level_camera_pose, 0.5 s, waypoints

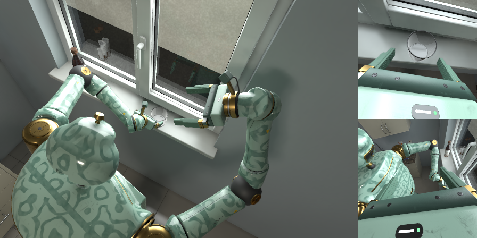R 83 558 396, -85 46 25, 29 2 96, 110. L -16 1084 675, 37 70 61, 85 2 -53, 110. Camera 1191, 10 84 53, 99 -12 0
R521639349415546525529502596110 L496771419537570561585502447110

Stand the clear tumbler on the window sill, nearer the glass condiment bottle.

L506786431537570561585501447110
